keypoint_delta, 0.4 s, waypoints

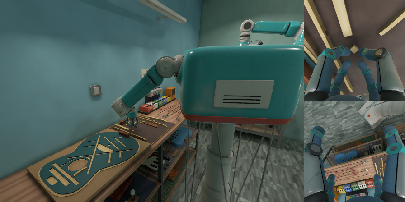R 592 21 959, 0 100 0, -99 0 14, 126, tips 0 -73 123, 72 0 123, 0 72 123, -72 0 123. L -162 495 1007, 0 100 0, 8 0 100, 23, tips 0 19 123, 19 0 123, 0 -18 123, -19 0 123. Base. Camera 556, 0 28 96, 100 2 0

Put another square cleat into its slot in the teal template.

R500500500 L500527499500500495501500504t500496500i496500500m500504500r504500500 B500500500
